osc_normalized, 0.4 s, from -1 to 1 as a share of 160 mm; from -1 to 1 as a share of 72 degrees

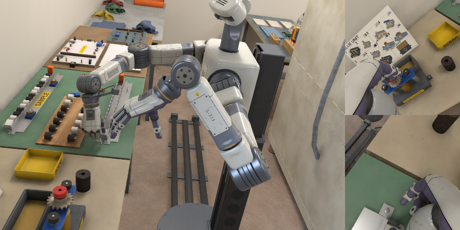R 507 121 25, -23 -35 -91, 0 93 -36, 27, tips 16 17 124, 15 75 125, 6 43 74, -10 40 66, -21 39 59. L 348 517 311, 0 0 -100, -100 0 0, 96, tips 15 12 123, 21 -106 124, 4 -106 125, -13 -107 122, -28 -104 102. Base. Camera 312 1315 813, -6 -88 -48, -99 0 12

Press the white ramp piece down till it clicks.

[-0.005, 0.028, 0.107, 0.000, 0.000, 0.000, 0.55, -0.002, 0.007, -0.001, 0.000, 0.000, 0.000, 0.000, 0.000, 0.000, 0.000, 0.000, 0.000, 0.000, 0.000, 0.000, 0.000, 0.000, 0.000, 0.000, 0.000, 0.000, -1.00, 0.000, 0.000, 0.000, 0.000, 0.000, 0.000, 0.000, 0.000, 0.000, 0.000, 0.000, 0.000, 0.000, 0.000, 0.000, 0.000, 0.000, 0.000]
